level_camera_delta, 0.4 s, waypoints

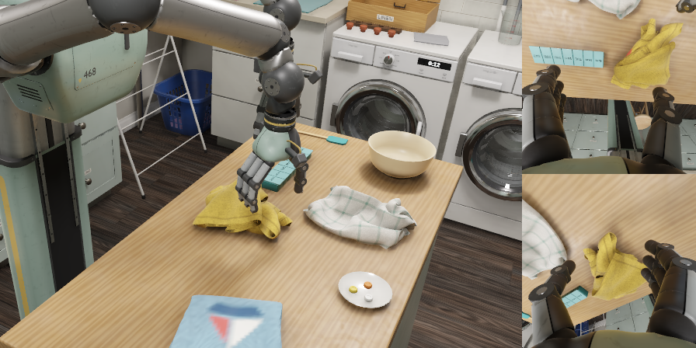R 61 593 958, 0 100 0, -86 0 -51, 99, tips 0 -60 145, 23 57 147, 0 57 147, -23 57 147. L 59 516 1138, 0 100 0, -45 0 -89, 126, tips 0 76 145, 23 -74 147, 0 -74 147, -23 -74 147. Base. Camera 708, 3 50 87, 100 -6 0

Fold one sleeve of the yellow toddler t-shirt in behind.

R501511500500500500482t500510500i500492500m500492500r500492500 L500500500 B500500500
